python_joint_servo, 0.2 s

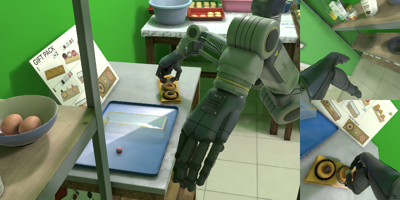R joints 85 3 -11 97 23 -70 -38, 256 -547 41, 0 0 -100, 79 -62 0, 5, tips 17 33 107, 18 59 108, 6 45 63, -10 42 56, -22 42 51. L joints -25 55 31 89 -35 -96 0, 593 208 303, 0 0 -100, -94 -34 0, 96, tips 15 12 123, 21 -106 124, 4 -106 125, -13 -107 122, -28 -104 102. Torso joints 699. Base. Camera 881 632 726, -36 -79 -50, -90 43 -4
right.servo_j([1.490, 0.052, -0.195, 1.690, 0.394, -1.217, -0.664])
right.gripper.move(0.005)
right.move_thumb(0.017, 0.033, 0.107)
right.move_index(0.018, 0.059, 0.108)
right.move_middle(0.006, 0.045, 0.063)
right.move_ring(-0.010, 0.042, 0.056)
right.move_little(-0.022, 0.042, 0.051)
left.servo_j([-0.435, 0.958, 0.541, 1.548, -0.616, -1.683, -0.007])
left.gripper.move(0.096)
left.move_thumb(0.015, 0.012, 0.123)
left.move_index(0.021, -0.106, 0.124)
left.move_middle(0.004, -0.106, 0.125)
left.move_ring(-0.013, -0.107, 0.122)
left.move_little(-0.028, -0.104, 0.102)
torso.move(0.699)
base.move(0.000, 0.000, 0.000)

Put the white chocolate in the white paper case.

right.servo_j([1.489, 0.045, -0.191, 1.663, 0.399, -1.187, -0.680])
right.gripper.move(0.000)
right.move_thumb(0.018, 0.038, 0.104)
right.move_index(0.019, 0.052, 0.105)
right.move_middle(0.006, 0.044, 0.063)
right.move_little(-0.021, 0.042, 0.051)
